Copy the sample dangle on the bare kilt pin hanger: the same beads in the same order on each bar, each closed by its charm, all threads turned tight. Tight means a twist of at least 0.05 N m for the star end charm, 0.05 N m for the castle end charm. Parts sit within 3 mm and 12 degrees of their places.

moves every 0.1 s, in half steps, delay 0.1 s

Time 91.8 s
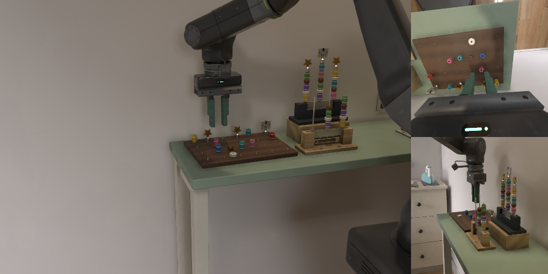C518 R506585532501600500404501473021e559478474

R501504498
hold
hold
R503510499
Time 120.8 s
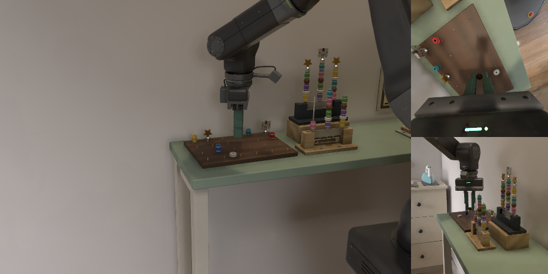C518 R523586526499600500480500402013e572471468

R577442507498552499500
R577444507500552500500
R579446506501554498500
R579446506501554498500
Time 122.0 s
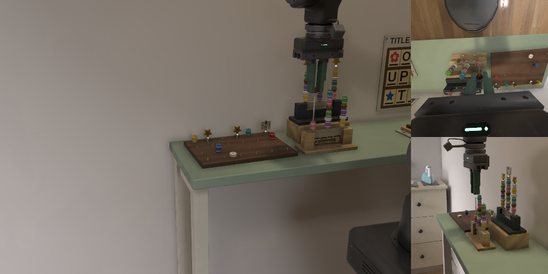C518 R566563531500600500404500472013e597463454

R501500498500500500500
hold
hold
R500502500
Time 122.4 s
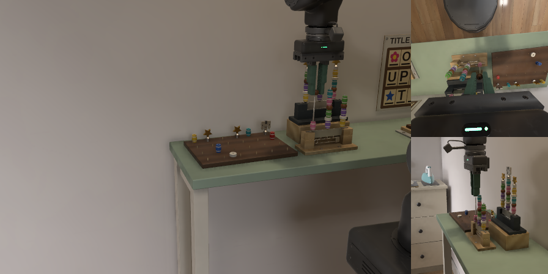C518 R567564531500600500404500473013e597463454

R498506499
R499508497
R501508498
hold
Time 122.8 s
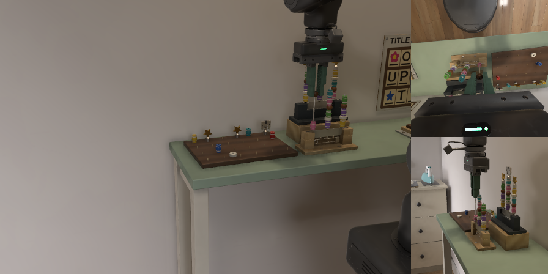C518 R566565530500600500404500473013e597463455

R500502500
hold
hold
hold
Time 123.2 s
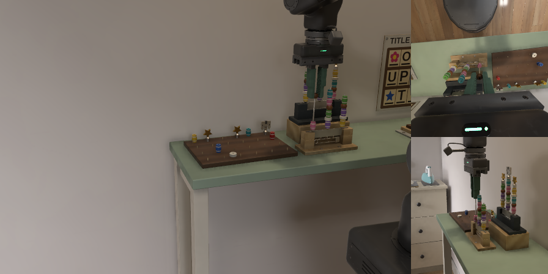C518 R566566531500600500404500473013e597463455

hold
hold
R500500500
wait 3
R501518498
R501540498
R500556500
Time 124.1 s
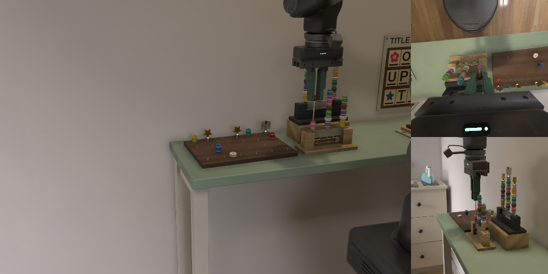C518 R566569531500600500404500473013e596463456

R500560500500500500510
R501546498500500500507
R501526498
hold
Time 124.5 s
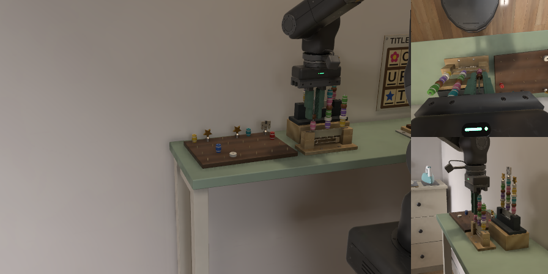C518 R566580531500600500404500473013e592465462

R503502499
hold
hold
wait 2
R500482500
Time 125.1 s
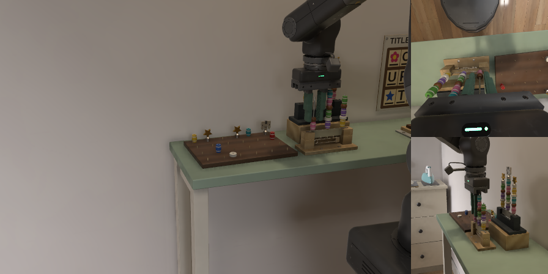C518 R566581531500600500404500473020e592465463

R500460500
R501436498
R501416498502502501500
R498406499502514504500
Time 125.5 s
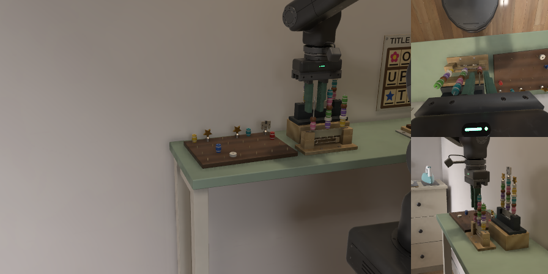C518 R566573531500600500404500473020e595464458

R494414503505524507500
R469462519507528508500
R439514534507530508500
R427546543508530507500
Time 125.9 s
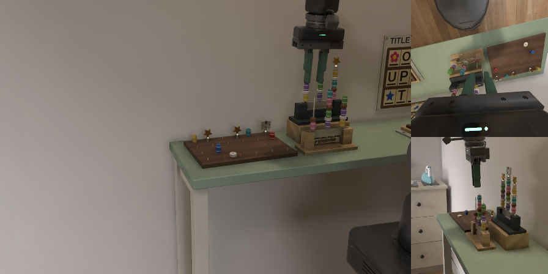C518 R563557532496600505401496488020e599462452

R428554542509530508500
R432556539509530508500
R434556538509530508500
R434558538510530506500
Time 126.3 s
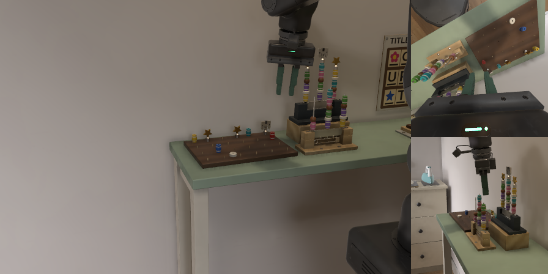C518 R547568542493599512401491511020e589465462

R437560538512528507500
R441560535513528505500
R447554532511526504500
R462542522507516504500
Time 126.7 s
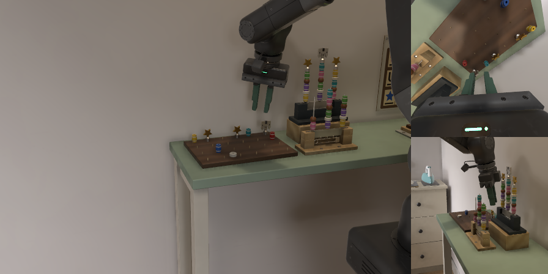C518 R533581550493597521406486532020e576471472

R481528512
R494512503
hold
hold
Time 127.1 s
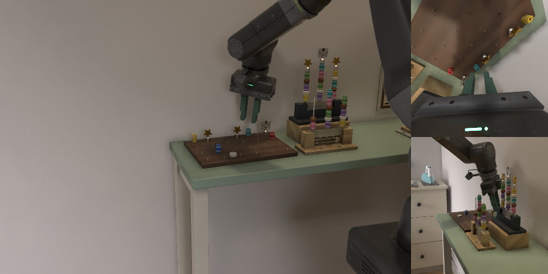C518 R527587554493597525409484538020e570475477

R504500498500500500500
hold
R504510498
R502520497
R501530498
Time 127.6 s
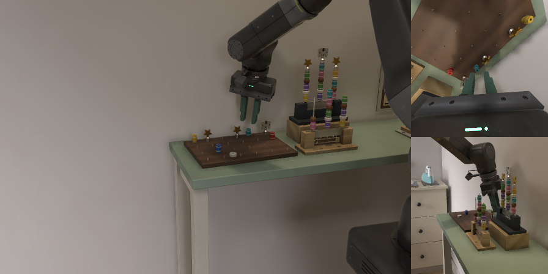C518 R528588553493597525409484538020e570475477

R501532498
R501524498
R501510498500500500488
R504502498
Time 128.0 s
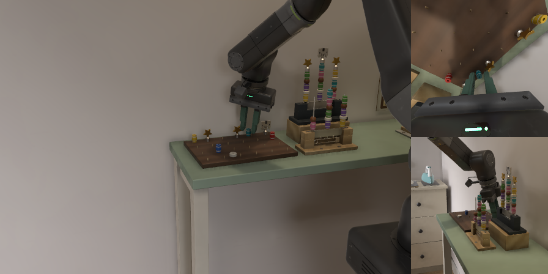C518 R527595553493597525409484538020e567477480

R504502498
hold
hold
hold
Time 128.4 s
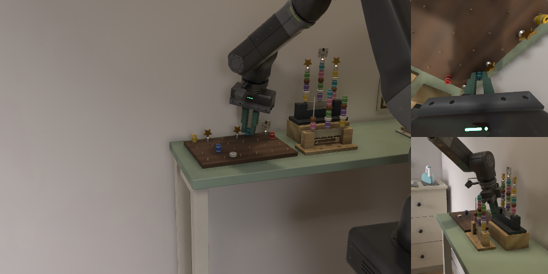C518 R528596553493597525409484538012e567477480

hold
hold
R501478498
R504456498500498500500
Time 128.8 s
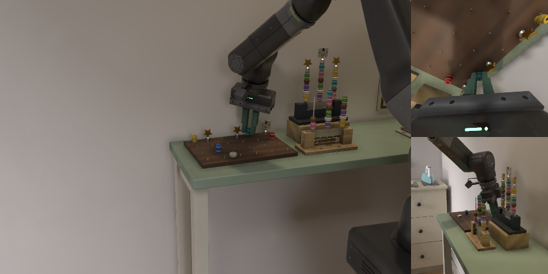C518 R528596553493597524409484538012e567477480

R515434490499488497500
R531420483499478495500
R551420471499472495500
R567428460497470494500
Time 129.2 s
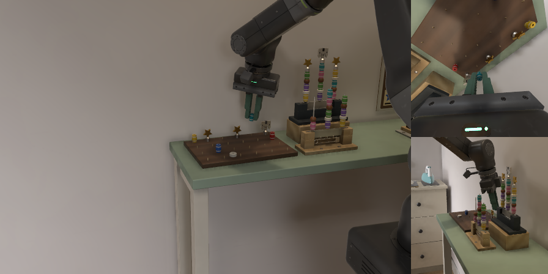C518 R531583551493597524406486530012e574472473

R575434458498472492500
R578438457498472492500
R580442453500472493500
R580448453500472491500
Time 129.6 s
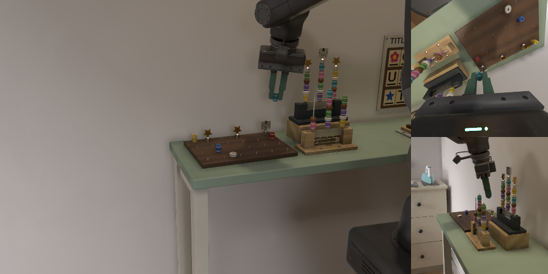C518 R546568542493598521401491508012e589465460

R581462454500472491500
R577480459500472491500
R551502471500472491500
R524518486500472493500
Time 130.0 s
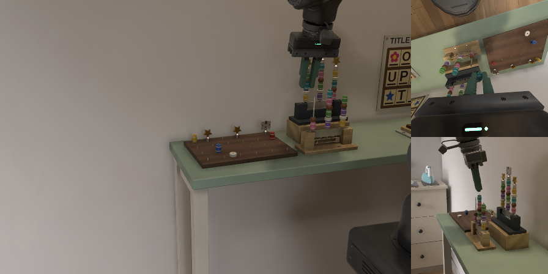C518 R563559533494598520401496486012e602461446

R508516498500484496500
hold
R501500498
hold
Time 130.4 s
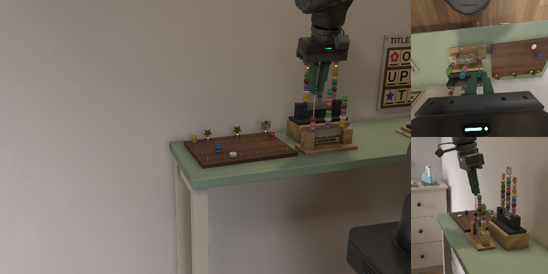C518 R566562531495598520404500474012e603461445

hold
R501504498500498500500
R499508497
R499510497
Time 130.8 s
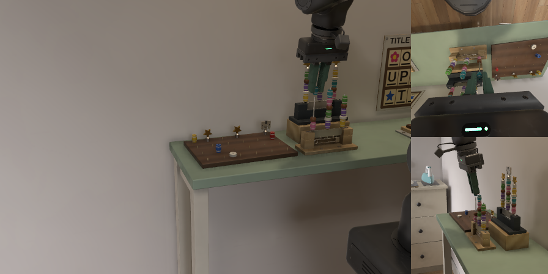C518 R566562531494598520404500473012e603461445

R501510498
hold
hold
hold
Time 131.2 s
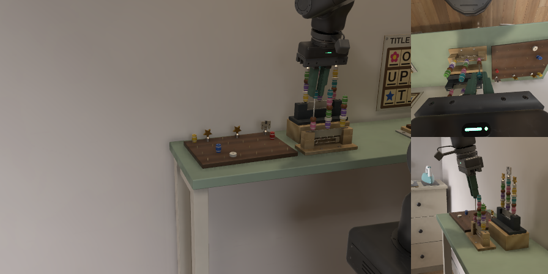C518 R566564530495598520404500473012e602461446

R500514500
R500532500
R501546498
R501550498498500499510
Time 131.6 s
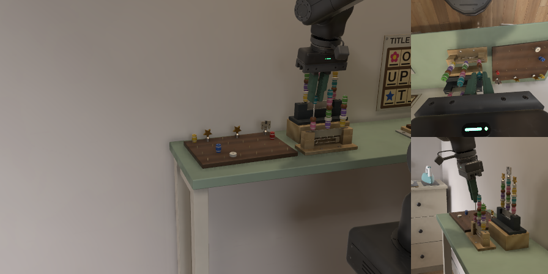C518 R566569530495598519404500473012e601462447

R501538498500500500508
R500520500
R501506498
hold
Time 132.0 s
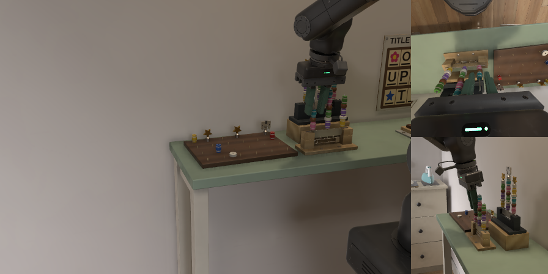C518 R566576530495598519404500473022e598462452

hold
R502500501
hold
hold
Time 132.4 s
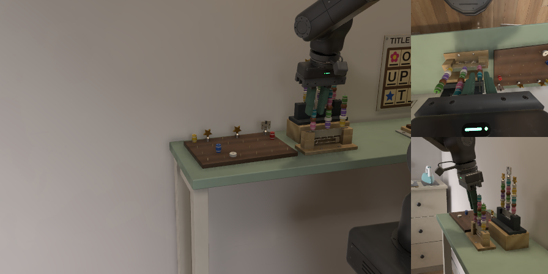C518 R566576530495598519404500473020e598462452

hold
R500482500
R500460500
R501434498
R495418497
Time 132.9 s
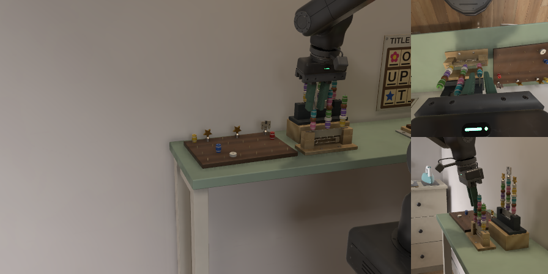C518 R566572531495598520404500473020e600462450

R469432489498490499500
R441462482495480497500
R423500477493468496500
R417530476492458498505
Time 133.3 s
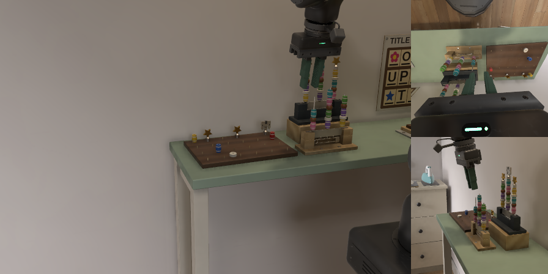C518 R560558528494598518406500466020e603461445

R418544474492456498500
R420550475493454496500
R422552476493454496500
R424556475493456496500
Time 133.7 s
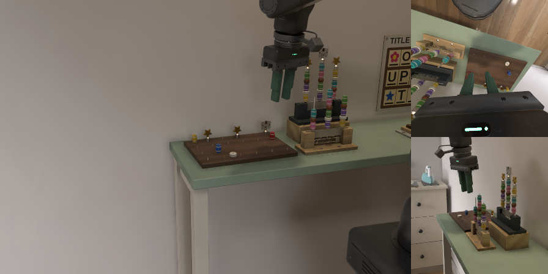C518 R541567523493599510422501437025e593463452

R426558476494454494500
R428558477495454493500
R434558478495456493500
R444554482496458495500
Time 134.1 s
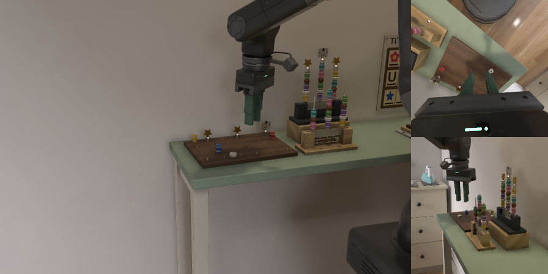C518 R525580518496600503449501414025e578467460

R462542485498464496500
R480526491498474496500
R493512496498486499500
hold
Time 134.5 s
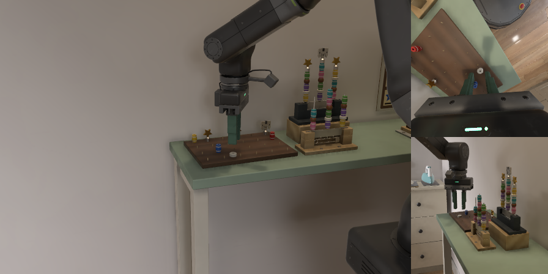C518 R515589515500600500474500404025e566472464

R503498499
hold
hold
hold
R503508499
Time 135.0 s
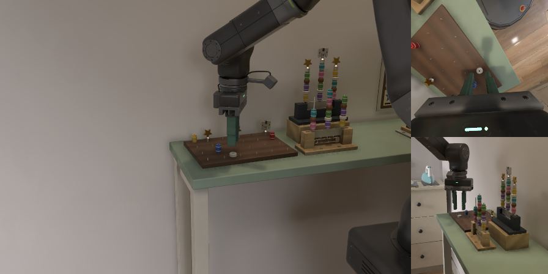C518 R515590515500600500476500403025e566472465

R503520499
R503530499
R503534499
R503524499
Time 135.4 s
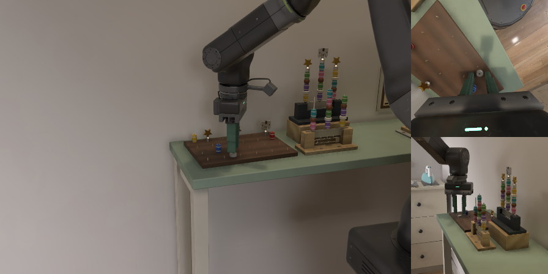C518 R515595515500600500476500403025e564474466

R503510499500500500487
R503502499
R501502498
hold
